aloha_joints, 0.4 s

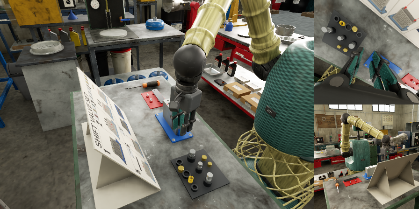R joints 149 1 38 99 -23 -59 20, 672 82 127, 0 0 -100, 43 -90 0, 27. Torso joints 480. Camera 876 511 554, -21 -78 -59, -97 26 1
[2.601, 0.025, 0.658, 1.725, -0.398, -1.026, 0.349, 0.25, 0.480]

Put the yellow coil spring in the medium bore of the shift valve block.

[2.559, -0.149, 0.670, 1.593, -0.288, -1.012, 0.570, 0.25, 0.479]
